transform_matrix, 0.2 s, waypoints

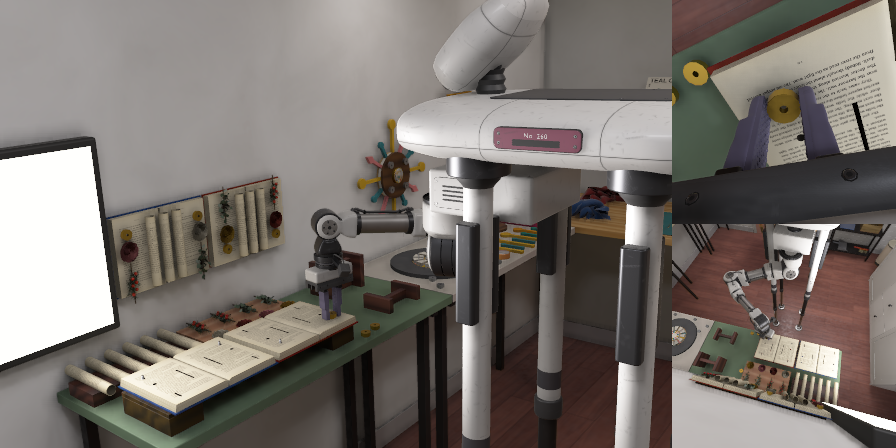R 632 -59 84, 0 0 -100, 18 98 0, 24. Base. Camera -456 1153 723, 64 -73 -25, -76 -65 -5
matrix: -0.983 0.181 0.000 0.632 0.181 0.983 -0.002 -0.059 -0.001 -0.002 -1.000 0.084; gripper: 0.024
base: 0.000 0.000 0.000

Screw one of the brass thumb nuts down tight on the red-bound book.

matrix: -0.761 0.648 0.000 0.632 0.648 0.761 -0.002 -0.059 -0.001 -0.002 -1.000 0.086; gripper: 0.020
